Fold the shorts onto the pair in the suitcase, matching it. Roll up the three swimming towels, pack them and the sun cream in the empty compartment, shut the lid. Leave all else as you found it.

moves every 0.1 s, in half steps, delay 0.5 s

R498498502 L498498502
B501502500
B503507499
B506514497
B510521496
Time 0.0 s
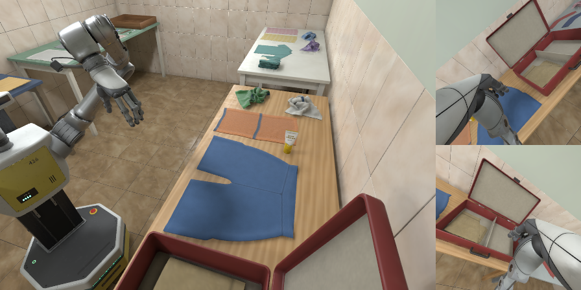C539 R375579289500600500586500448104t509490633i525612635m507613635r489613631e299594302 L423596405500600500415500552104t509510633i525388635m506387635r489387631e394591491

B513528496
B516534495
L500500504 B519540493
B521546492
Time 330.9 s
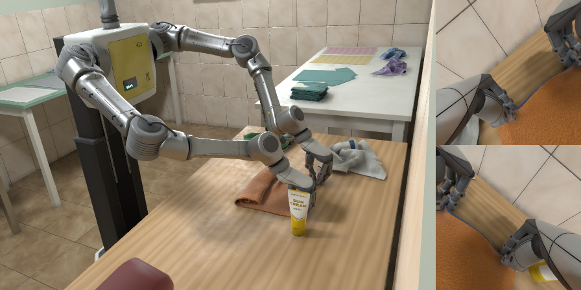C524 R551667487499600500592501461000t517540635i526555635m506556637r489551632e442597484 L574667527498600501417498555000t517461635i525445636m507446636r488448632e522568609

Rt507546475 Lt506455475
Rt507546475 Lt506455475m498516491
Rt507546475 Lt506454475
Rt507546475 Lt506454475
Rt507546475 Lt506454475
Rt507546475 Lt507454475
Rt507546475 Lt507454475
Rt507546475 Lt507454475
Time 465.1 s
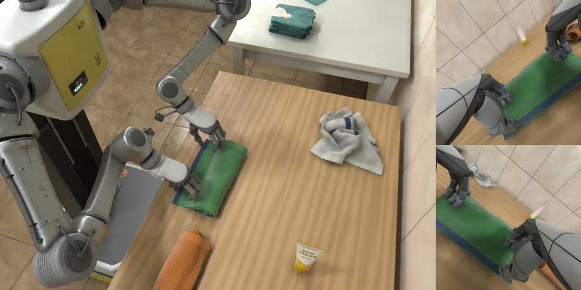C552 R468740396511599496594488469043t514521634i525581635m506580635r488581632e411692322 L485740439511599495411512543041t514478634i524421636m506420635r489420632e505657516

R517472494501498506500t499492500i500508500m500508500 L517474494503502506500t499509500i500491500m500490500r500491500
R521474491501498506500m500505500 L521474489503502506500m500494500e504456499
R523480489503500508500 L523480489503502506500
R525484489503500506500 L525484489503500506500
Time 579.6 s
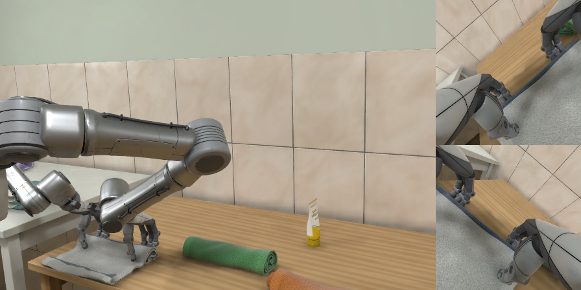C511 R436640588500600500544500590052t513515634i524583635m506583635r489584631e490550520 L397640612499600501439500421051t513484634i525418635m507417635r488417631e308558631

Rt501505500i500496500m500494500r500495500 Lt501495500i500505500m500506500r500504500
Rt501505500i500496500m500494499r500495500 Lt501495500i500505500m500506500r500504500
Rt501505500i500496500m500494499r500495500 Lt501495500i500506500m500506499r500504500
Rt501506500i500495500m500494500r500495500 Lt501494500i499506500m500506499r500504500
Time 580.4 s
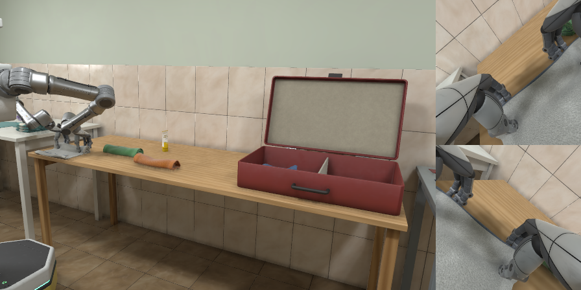C513 R287627744500600500534500594033t514523634i524573635m507572636r489571631e348537681 L246627764499600501447500415032t514477634i525429636m507429636r489429631e155545773

Rt501508499i500493499m500493499r500494500 Lt501496499i500509499m500507499r500505500
Rt501508499i500494499m500493499r500494500 Li499509499m500507499r500505500
Rt500503500i500494500m500493499r500494499 Lm500507499r500505500
Ri500494500m499497499r500493499 Li499503498m499507499r500506500
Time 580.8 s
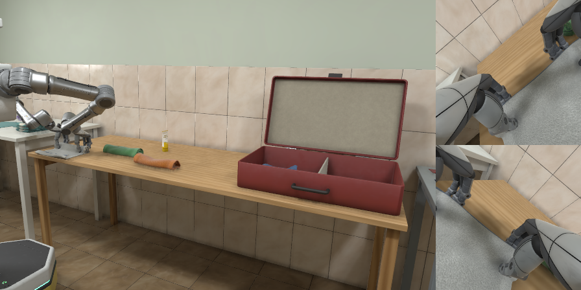C513 R287627744500600500534500594026t514526635i525569636m507567636r489565632e348537681 L246627764500600500447500415024t514474635i525434637m507435636r489434631e155545773

Ri499493499r500493499 Lm499507499r500506500
Ri499492499 Lt502485497i498509497m499504498r500506500
Rt501504499 Lt504469491i496519494m499508495
Rt503523494i498489496m500493497r500499499 Lt506455482i494526488m499512492r500503499
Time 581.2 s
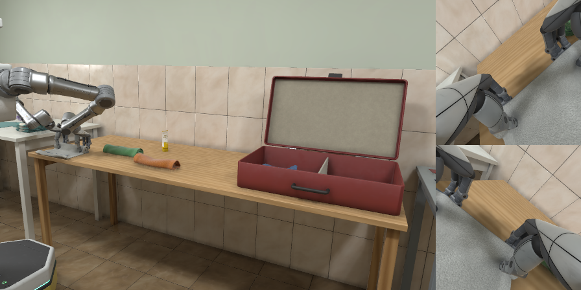C513 R287627744500600500534500594017t515530635i525564636m507562637r489559632e348537681 L246627764500600500447500415017t514474635i526440637m507440636r489439632e155545773

Rt505539486i496481491m500488495r500498499 Lt506453479i493528486m499514492
Rt507550477i495475487m499485493 Lt506454478
Rt507548477m499486493 Lt506454479m499515492
Rt506547477i494475487r500492496 Lt506454479i492527486
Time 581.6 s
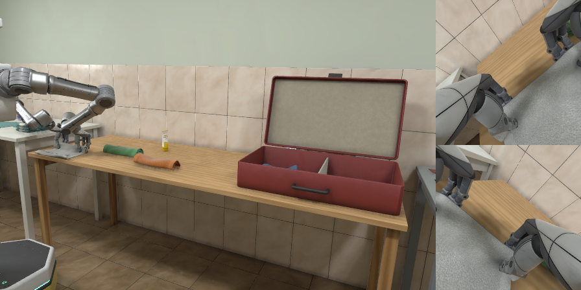C513 R287627744500600500534500594016t515528635i525560637m506561636r489554632e348537681 L246627764500600500447500415015t514474635i525441636m506444637r488446632e155545773

Rt506547477i495474487m500485493r500491496 Lt506454479m498516492
Rt507547477 Lt506453478m496517492
Rt507547477i494473487 Lt507453478
Rt507548477m495485493 Lt507452478
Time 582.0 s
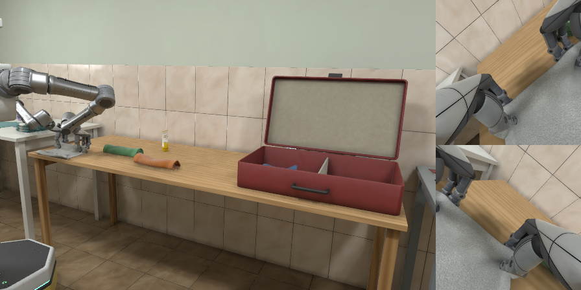C513 R287627744500600500534500594010t515531635i525558636m507558636r489555632e348537681 L246627764500600500447500415009t515470634i525445636m507444636r488446632e155545773

Rt507548477i493472487 Lt507452477
Rt507549476m497484492 L498500500t507452477
Rt507549476 Lt507452477
R501500496t507550476i493473486 L498498500t507452477
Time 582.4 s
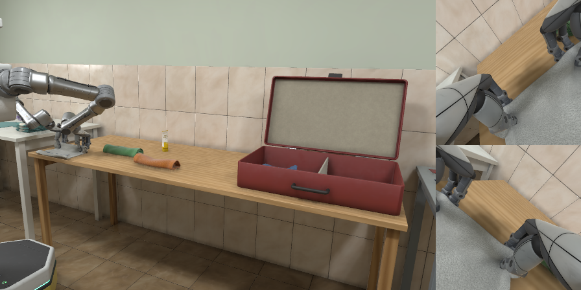C513 R287627744500600500534500594009t516532635i525558636m510557636r488554632e348537681 L246627764500600500447500415008t515469634i526446636m507445636r488446632e155545773

Rt507550476m503484492r501493497 Lt507452477
R501498498t507550476 L498498500t507452477
Rt507549476i493472486 L498496499t507452477
R500498498t507550476m502483491 Lt507452477
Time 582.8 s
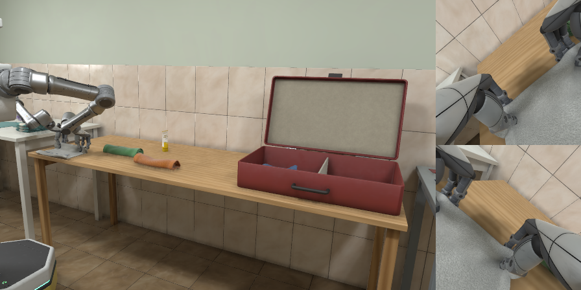C513 R287627744500600500534500594009t515532635i526557636m501557636r488552632e348537681 L246627764500600500447500415007t515469635i526446636m509445637r488446632e155545773

R500496498t507550476 L498496500t507452477
Rt507550476 L498496500t507452477
R501496498t507550475 L498496499t507452477
Rt507550475i492471485m501482491 L498496499t507452477
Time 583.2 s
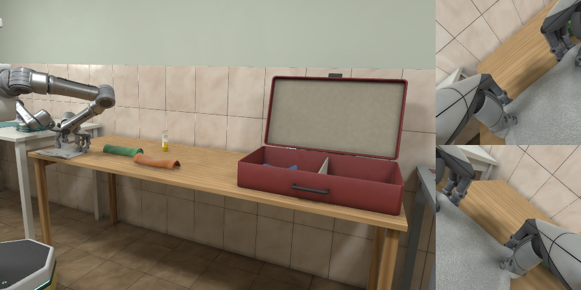C513 R287626744500600500534500594009t515532635i526557637m503558637r489553632e348537681 L246626764499600500447500415007t515469635i526446636m509445637r488446632e155545773

R501496498t507550475 L498494500t507452477
Rt507550475 Lt507452477
R502496500t507550475 L498496499t507452477
R502496500t507550475 L498496499t507452477
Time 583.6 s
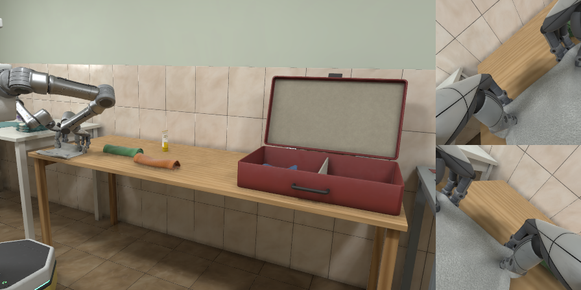C513 R287626744500600500535500594008t516533635i525558637m504558637r489553632e348537681 L246626764499600500447500415007t515469635i526446636m509445637r488446632e155545773

R500496498t507550475 L498494499t507452477
R501496498t507550475 Lt507452477
R502494500t507550475 L498496499t507452477
Rt507550475 L500494498t507452477
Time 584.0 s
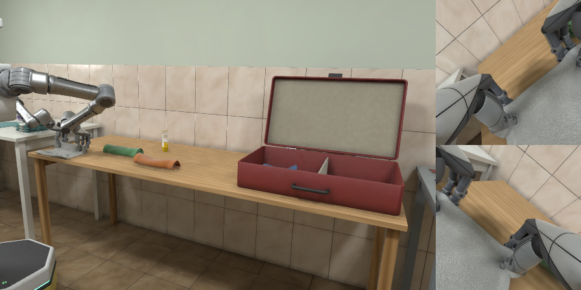C513 R287625744500600500535500594008t515533635i527557637m506557637r489553632e348536681 L246625764499600500447500415007t515469635i526446636m509445637r488446632e155544773

R501496498t507550475 Lt507452477
R501496498t507550475 L498496499t507452477
R501496498t507550475 L498494499t507452477
R501496498t507550475 Lt507452477
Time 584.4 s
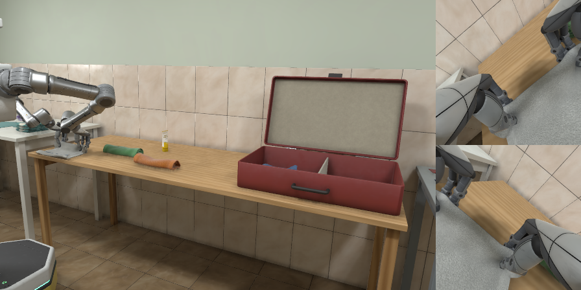C513 R287625744500600500535500594008t515533635i527557637m506557637r489553632e348536681 L246625764499600500447500415007t515469635i526446636m509445637r488446632e155544773

R501496498t507550475 Lt507452477
Rt507550475 Lt507452477
Rt507550475 Lt507452477
Rt507550475 Lt507452477
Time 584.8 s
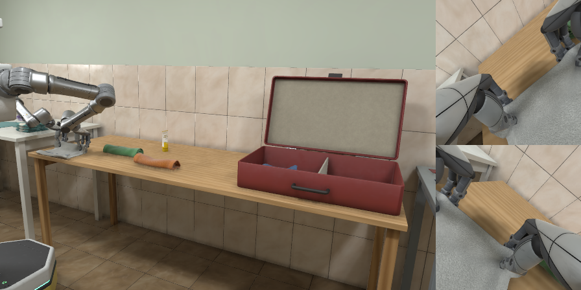C513 R287624744500600500535500594008t515533635i527557637m506557637r489553633e349536681 L246624764499600500447500415007t515469635i526446636m509445637r488446632e155544773

Rt507550475 Lt507452477
R502492500t507550475 L498492500t507452477
R502484501t507550475e503480503 L500482502t507452477
R503472503t507550475 L501470506t507452477
R506458507t507550475 L502460510t507452477e502468508
R507446513t507550475 L505448513t507452477e502458510
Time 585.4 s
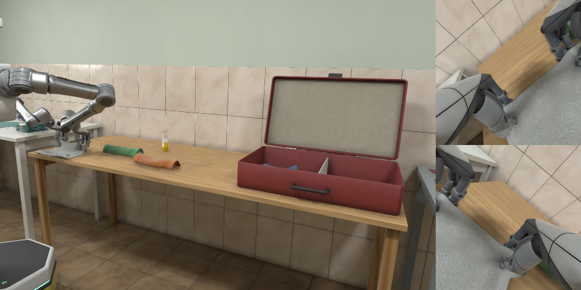C513 R287624744500600500535500594008t515533635i527557637m506557637r489553633e349535681 L246624764499600500447500415007t515469635i526446636m509445637r488446632e155543773

R508438516t507550475 L506436517t507452477e501450510
R511432520t507550475 L509428520t507452477e501444510
R515428525t507550475 L510428524t507452477e502444508
R515428527t507550475 L513428528t507452477e500446506
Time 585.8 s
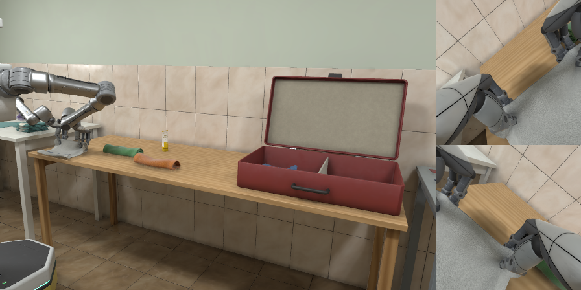C513 R287619745500600500535500594008t515533635i527557637m506557637r489553633e349532682 L247619765499600500447500415007t515469635i526446636m509445637r488446632e155541774

R516430529t507550475 L514430530t507452477e499448504
R517432533t507550475 L515432533t507452477e503446503
R520432536t507550475 L515434535t507452477e503448503
R520436536t507550475 L518438537t507452477e504454501
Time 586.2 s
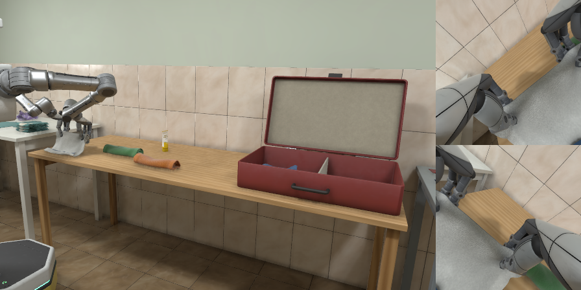C513 R289608749500600500535500594008t515533635i527557637m506557637r489553633e350522682 L248608768500600500447500415007t515469635i526446636m509445637r488446632e155531776

R520442538t507550475 L519442541t507452477
R522444544t507550475 L520444545t507452477
R525442549t507550475 L523442550t507452477
R525446551t507550475e486464510 L524446552t507452477
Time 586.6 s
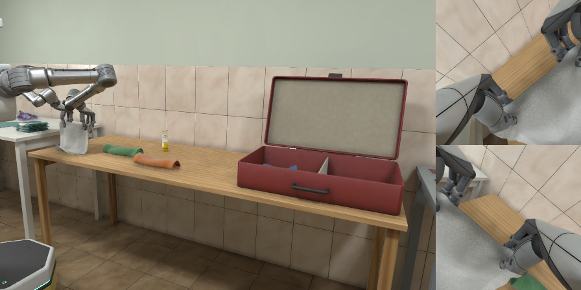C513 R293592757500600500535500594008t515533635i527557637m506557637r489553633e350509682 L252591776499600500447500415007t515469635i526446636m509445637r488446632e155519777

R528450555t507550475e485468512 L525452556t507452477
R529460559t507550475e484480517 L527460559t507452477
R529472559t507550475 L527472559t507452477
R530484560t507550475 L528484561t507452477
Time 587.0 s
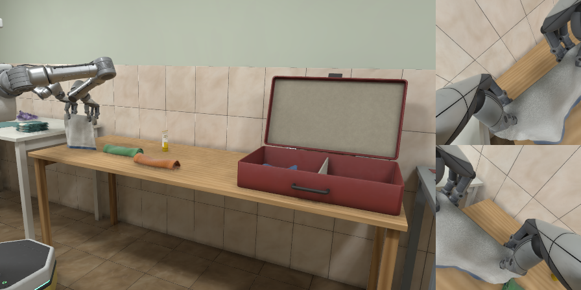C513 R297579766500600500535500594008t515533635i527557637m506557637r489553632e349500682 L257579786499600500447500415007t515469635i526446636m509445637r488446632e156510777

R530492562t507550475 L528494563t507452477e537502501
R529498557t507550475 L527498559t507452477e533504500
R527498549t507550475 L523498550t507452477e533508500
R521496540t507550475 L519496541t507452477
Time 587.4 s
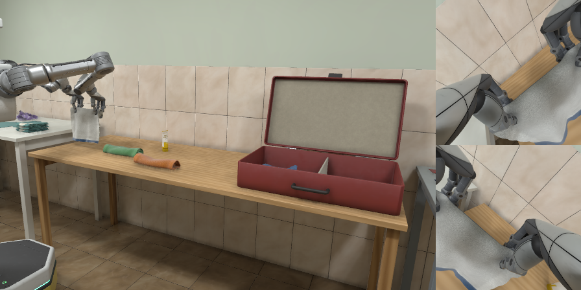C513 R303571778500600500535500594008t515533635i527557637m506557637r489553632e346493684 L263570798499600500447500415007t515469635i526446636m509445637r488446632e160504777

R516496529t507550475 L514496530t507452477
R510498516t507550475 L506498517t507452477
R503498505t507550475 L501498506t507452477
Rt507550475 Lt507452477
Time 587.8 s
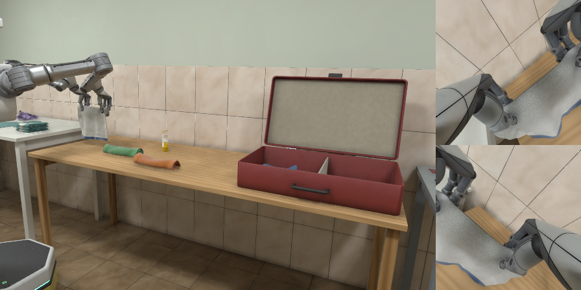C513 R309570790500600499535501594008t515533635i527557637m506557637r489553632e342494690 L268569810499600500447499415007t515469635i526446636m509445637r488446632e167503777

Rt507550475 Lt507452477
R501498498t507550475 Lt507452477
Rt507550475 Lt507452477
Rt507550475 Lt507452477
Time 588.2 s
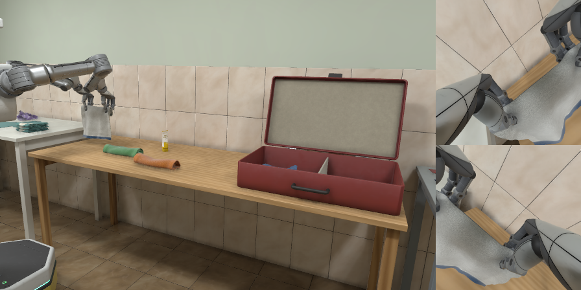C513 R312570798500600500535500594008t515533635i527557637m506557637r489553632e339496693 L272569817499600500447500415007t515469635i526446636m509445637r488446632e171504777

R499504496t507550475 L497504497t507452477
R498514492t507550475 L497514495t507452477
R497526488t507550475 L493526489t507452477
R494536483t507550475e503522503 L492536484t507452477
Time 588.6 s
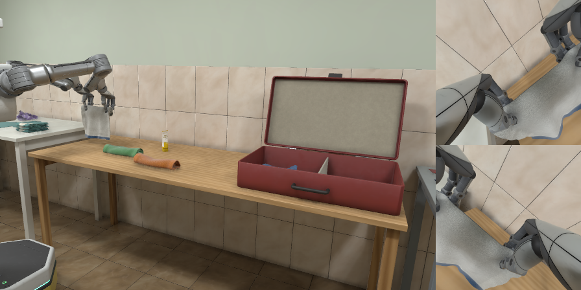C513 R312569798500600500535500594008t515533635i527557637m506557637r489553633e339496693 L272569817499600500447500415007t515469635i526446636m509445637r488446632e171504777

R487542472t507550475e506520499 L485542473t507452477
R480546454t507550475 L476546455t507452477
R474546440t507550475 L471546443t507452477
R472544437t507550475 L470544438t507452477e480524501
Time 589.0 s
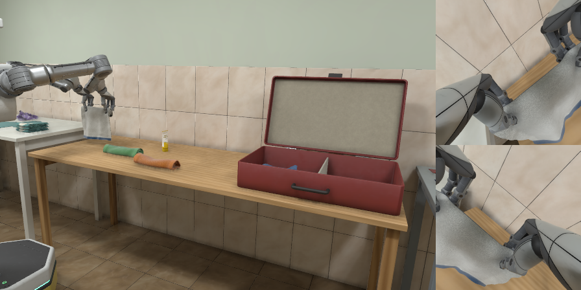C513 R312572797500600500535500594008t515533635i527557637m506557637r489553633e339497693 L272572817500600500447500415007t515469635i526446636m509445637r488446632e171505777

R472546437t507550475 L470546438t507452477
R474550440t507550475 L471550441t507452477
R475552444t507550475 L472554445t507452477
R475554444t507550475e508536492 L474554447t507452477
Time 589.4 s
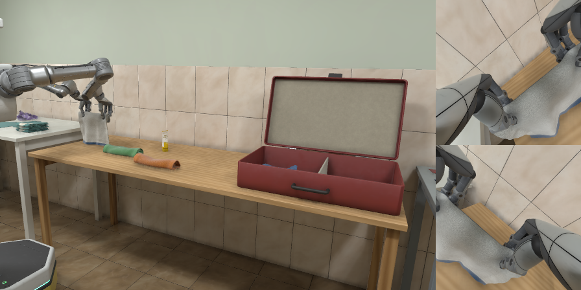C513 R309581790500600500535500594008t515533635i527557637m506557637r489553633e342501692 L268581810500600501447500415007t515469635i526446636m509445637r488446632e167511777

R475556444t507550475e508538492 L474554447t507452477
R476554446t507550475e506542492 L474554447t507452477e489538497
R476554446t507550475e506544492 L472556447t507452477e488542495
R476556446t507550475e504548491 L474556447t507452477e490546494
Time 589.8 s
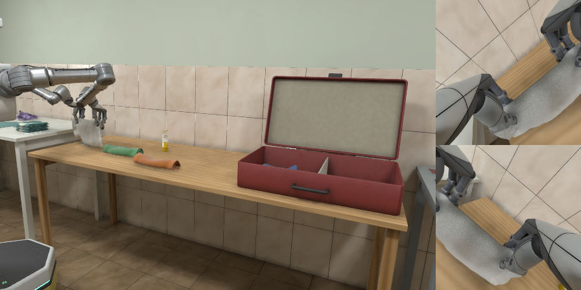C513 R302592777500600501535499594008t515533635i527557637m506557637r489553633e346508688 L262592797500600501447501415007t515469635i526446636m509445637r488446632e162517777

R476558446t507550475e502552491 L474558447t507452477e490550492
R478558448t507550475e502550491 L475556449t507452477e494544491
R479554450t507550475 L476554453t507452477
R481546457t507550475 L479546458t507452477
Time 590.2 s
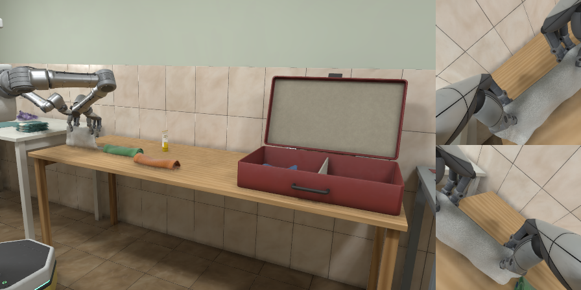C513 R297604766500600501535499594008t515533635i527557637m506557637r489553633e348516685 L257604786500600501447501415007t515469635i526446636m509445637r488446632e159526777

R485536467t507550475 L483536467t507452477
R490528476t507550475 L486528477t507452477
R494518483t507550475 L492518484t507452477
R498508490t507550475 Lt507452477
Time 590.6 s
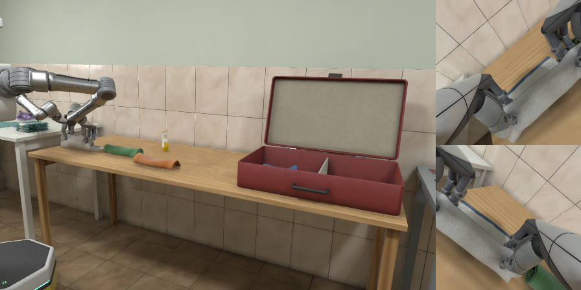C513 R293615756500600500535500594008t515533635i527557637m506557637r489553633e349527683 L252615776500600501447500415007t515469635i526446636m509445637r488446632e156535775

Rt507550475 L498502499t507452477
Rt507550475 Lt507452477
Rt507550475 Lt507452477
Rt506546479i493476488m500486492r500495497 Lt506456481i493522489m497513493r500499500
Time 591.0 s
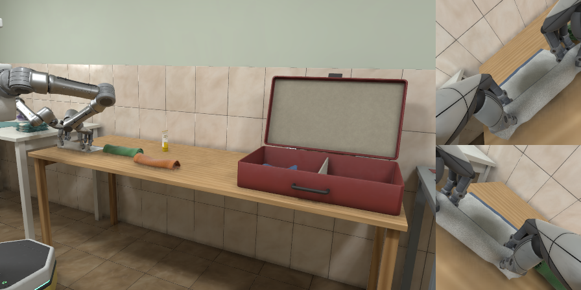C513 R289624749500600500535500594008t515533635i527557637m506557637r489553633e349535682 L248624768500600501447500415007t515469635i526446636m509445637r488446632e155543773

R501500498t502522492i498498498m501504497r499512501 Lt502477493i498501498m499494498r500486502
Rt498490499i501526502m500524500r499531501 Lt498509500i500473502m498472500r500466501
Rt496475499i500533499m499535499r500535500 Lt496524500i500465501m498468500r500464499
Rt495469499i499531497m499529498r501526498 Lt495529499i499466497m497475498r501475497
R500500500i497518496 L500500498i498480497m498483498r500489497
Rt499494499i499506499m500504499r500506498 Lt499506499i499494498m499492499r500497499
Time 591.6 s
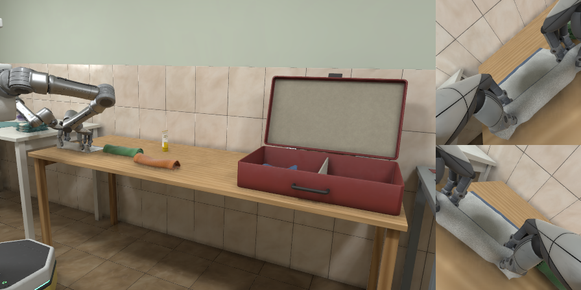C513 R289624748500600500535500594008t515533635i526557637m506557637r489553633e348536681 L248624768500600500447500415007t515469635i526446636m510445637r488446632e155544773

Rt500501500i499500500 Lt500499500m500497500
Rm500499500
Rt500502500i500499500m500499500 L500500498
R500500498 Lt500499500
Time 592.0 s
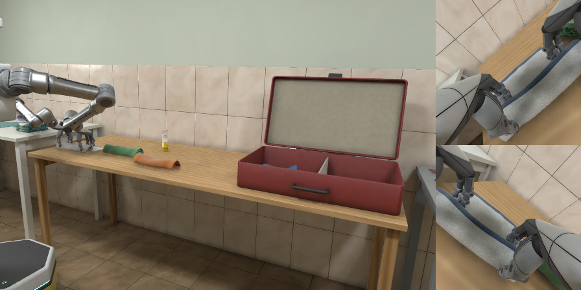C513 R289625748500600500534500594060t512513635i526589636m507590636r489589633e349536681 L248624768499600500447500415058t512487635i526412637m508414636r488409632e155544773

hold
R498500499 L500500498
R498500499
R500500498 L498500499
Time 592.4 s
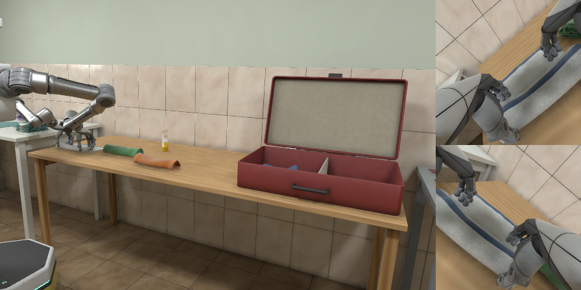C513 R289625748500600500534500594071t511507634i524594635m507595635r489594631e349536681 L248624768499600500447500415071t511493634i525406635m507406635r489406631e155544773

R500500498 L498500499
R500500498 L500500498
L500500498
R500500498 L500500498
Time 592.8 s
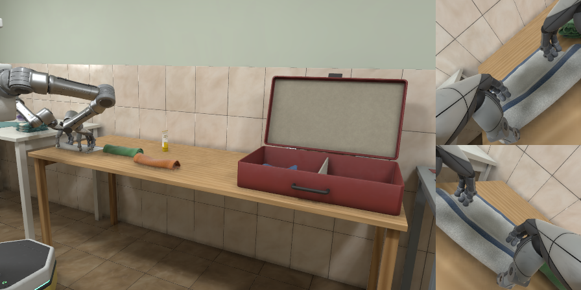C513 R289625748500600500534500594069t512508634i525594635m507594635r489594631e348536681 L248625768499600500447500415070t512492634i525406635m507406635r489406631e155545773

hold
R498500499 L500500498
hold
hold
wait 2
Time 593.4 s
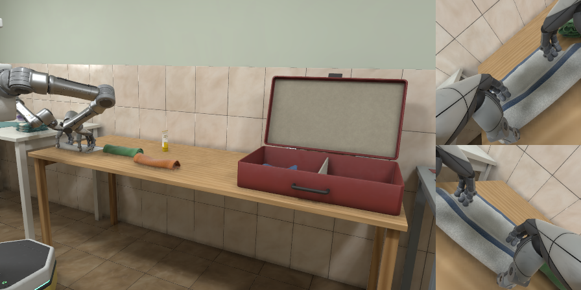C513 R289625748500600500534500594069t512508634i525594635m507594635r489594631e348537681 L248625768499600500447500415070t512492634i525406635m507406635r489406631e155545773

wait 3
R500496498 L498496500
R500492498e499492504 L498492500
R500486498e500484506 L500486498
R500480498 L500480498
R500474498 L500474498e501480506
R500468498 L499468496e504474507
R500464498 L500466498
R498464500 L500464498
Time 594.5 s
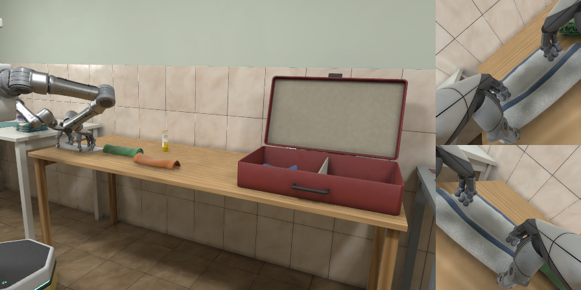C513 R289625748500600500534500594069t512508634i525594635m507594635r489594631e348536681 L248625768499600500447500415070t512492634i525406635m507406635r489406631e155545773

R498468499 L500466498
R500472498 L500472498
R500478498 L500476498
R500484498 L500482498
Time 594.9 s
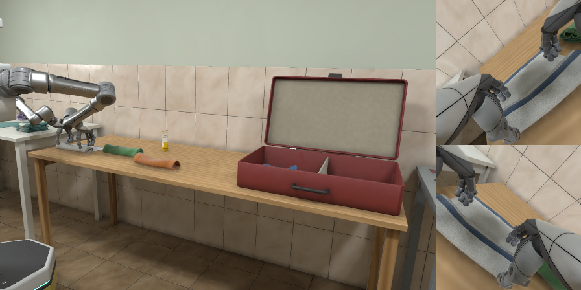C513 R289620748500600500534500594069t512508634i525594635m507594635r489594631e349532681 L248620768500600501447500415070t512492634i525406635m507406635r489406631e155541774

R500488498 L500490498
hold
hold
hold
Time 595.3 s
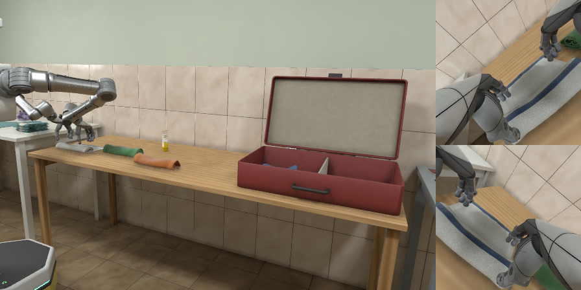C513 R289613748500600500534500594069t512508634i525594635m507594635r489594631e350527681 L248613768500600500447500415070t512492634i525406635m507406635r489406631e154537775

R502498510t501503500i500496500m500497500r500496500 L502498508t501496500i500505500m500503500r500503500
R507498521t501507500i500492500m500493500r500493500e496488509 L507498519t501493500i500508500m500507500r500507500
R514500530t502510500i500490500m500491500r500490500 L514500530500498500500t502490500i500511500m500510500r500510500e509488504
R518502537t502511500i500489500m500489500r500489500 L518502537t502489500i500511500m500511500r500511500
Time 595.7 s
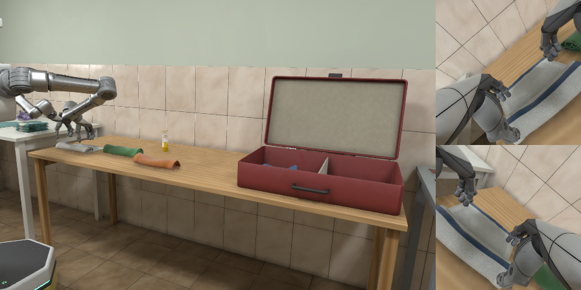C513 R289611748500600500534500594069t512508634i525594635m507594635r489594631e351526681 L248611768499600500447500415070t512492634i525406635m507406635r489406631e154535775

R522504546500502500500t502511500i500489500m500489500r500489500 L522504544500498500500t502489500i500511500m500511500r500511500
R525506549t501505500i500498500m500494500r500495500 L523508550t501491500i500504500m500505500r500505500
R523510550t500508499i500495500r500496500 L523510550500498500500t500498500i500504500m500505500r500505500
R520514546500500500500t500498500i500499500m500499500r500499500e485504520 L520514546t500498500i500503500m500503500r500503500e521502501
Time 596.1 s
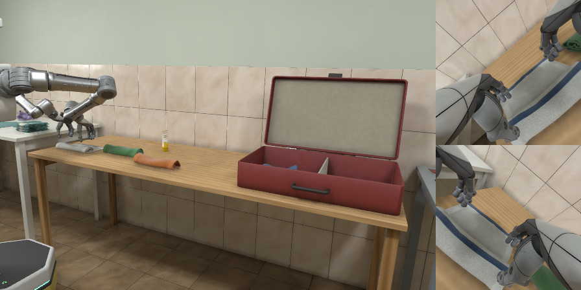C513 R290611751500600500534500594060t512512634i525588635m507589635r489589631e350525682 L249611771499600500447500415060t512488634i525412635m507411635r489411631e154535775

R519516541500502500500t500500501i500496500m500497500r500497500e485506520 L516516539500498500500i500501500m500501500e523502500
R518518537t500502500m500499500e484514519 L515518535t501486497i499507499m500504499
R516522531500502500500t502520496i499490498m500495499 L514520531500498498500t500499500i500501500m500501500
R513522528t500501500i500499500m500499500 L513522528500496498500t500495500i500503500m500503500
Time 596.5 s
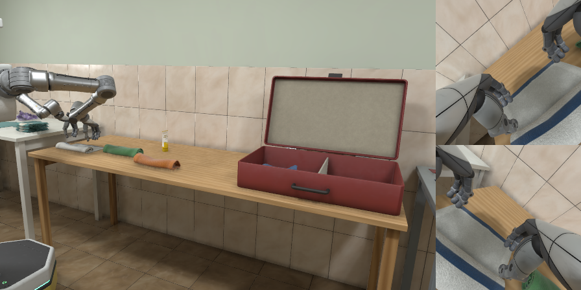C513 R295613762500600499535501594039t514523634i525579635m506578635r489578631e349524684 L254613781499600500449499414037t514475634i525423635m507422635r489422631e157534776

R510526524t500503500i500498500m500498500 L510528522t499506502i501497501m500499501
R509530518t498492502i501504501m500501501 L509530518m500499500
R507532513 L505532513
R504532509 L504532509502500500500t500501500
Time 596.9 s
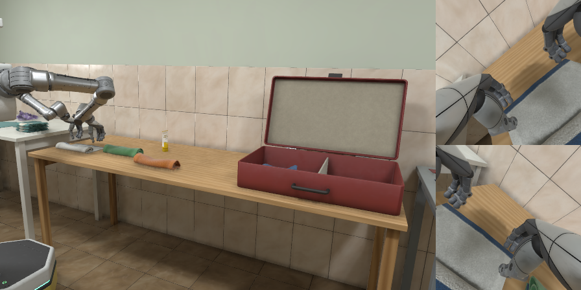C513 R300617771500600499536501593033t515526634i525575635m506576635r489576631e345526688 L258617791498600499450498414026t516469633i524428635m507426635r489425631e162534776

R503528505e488522509 L501526506
R500518502t500499500i500501500 L500518502
R500508500 L500508500
hold
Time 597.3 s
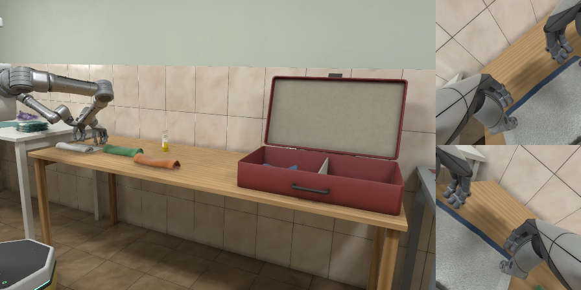C513 R302624776500600498536502593028t515529634i525573635m506575635r489575631e343530691 L261623796499600498451498413031t515473634i525426635m507426635r489425631e165538775

R500504498
Ri500501501
Rt500502500i500500501m500498500r500499500 Lt500498500i500502500m500502500r500502500
Rt501505500i500497500m500495500r500496500 Lt501495500i500505500m500505500r500505500
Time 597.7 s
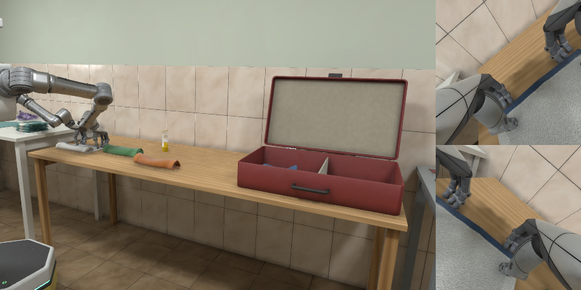C513 R303629778500600499536501593031t515527634i525574635m506575635r489575631e341535692 L262629797499600499451498413032t515473634i525425636m507425635r489425631e166543774

Ri500495500m500495500 Li500505500
Rt501505500i500495500m500495500r500496500 Lt501494500i500506500m500505500r500505500
Rt501505500i500495500m500495500r500496500 Lt501494500i500506500m500505500r500505500
Rt501505500i500495500m500495500r500496500 Li500506500m500505500r500505500
Rt501506500i500495500m500495500r500496500 Lt501494500i500506500m500505500r500505500
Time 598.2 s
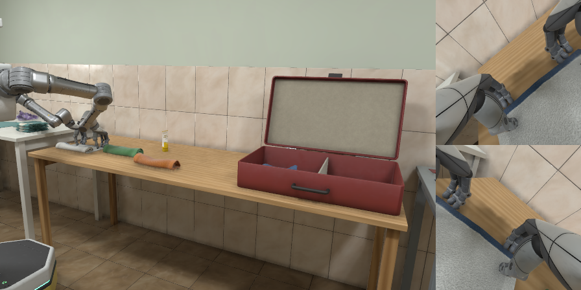C513 R303629778500600499536501593031t515527634i525573635m506574635r489575631e341535692 L262629797499600499451498413032t515474634i525426636m507426635r489425631e167543774

Rt501506500i500495500m500495500r500496500 Lt501493500i500506500m500505500r500505500
Rt501507500i500495500m500495500r500496500 Lt501493500i500506500m500505500r500505500
Rt501508499i500494500m500494500r500496500 Lt501492499i500506499m500505500r500505500
Rt501503499i500494500m500494500r500496500 Lt501492499i499507499m500505500r500505500
